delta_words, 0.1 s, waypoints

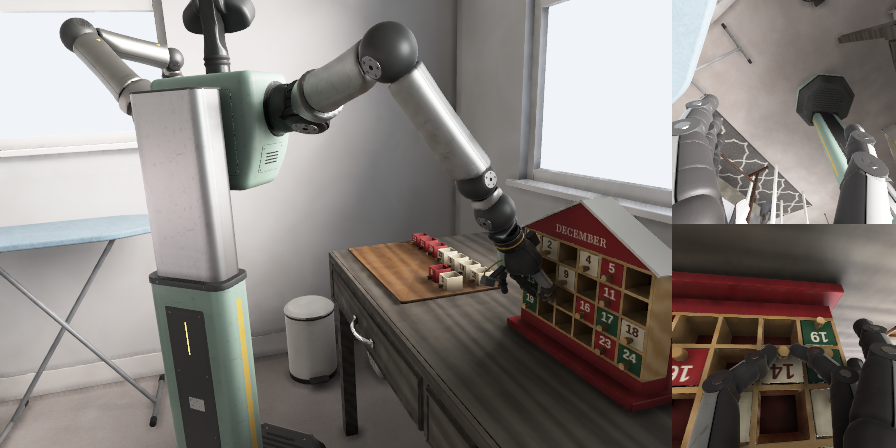R 410 405 924, 49 84 23, -42 0 91, 12, tips 0 -16 145, 23 77 145, 0 14 146, -23 78 145. L -558 106 1668, 0 100 0, 91 0 -41, 126, tips 0 76 145, 23 -74 147, 0 -74 147, -23 -74 147. Base. Camera 1303, -1 24 97, 100 5 0

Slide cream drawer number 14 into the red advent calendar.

R right 3 away 1 tipaway 2 ccw 2 tipright 4 open 7t500497500i500500500m500504501r500501499 L right 0 B500500500
